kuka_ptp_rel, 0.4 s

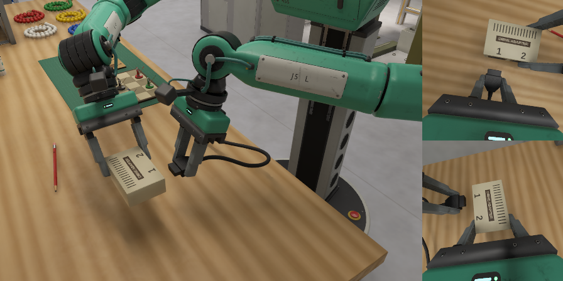R joints 62 26 -65 76 -98 64 -33, 718 -48 110, 16 56 -81, 96 -29 0, 70. L joints 67 24 -77 94 54 -82 51, 651 39 111, 33 -10 -94, -29 -96 0, 35. Torso joints 683. Camera 1019 412 559, -61 -51 -60, -64 77 0

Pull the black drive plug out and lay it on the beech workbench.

R: PTP_REL {A1 -1.79, A2 -0.97, A3 -0.47, A4 -3.01, A5 -0.20, A6 -2.07, A7 -2.83}
R: GRIP(59.7)
L: PTP_REL {A1 -2.40, A2 -0.74, A3 -0.99, A4 -2.34, A5 -2.31, A6 2.71, A7 -0.60}
L: GRIP(25.3)
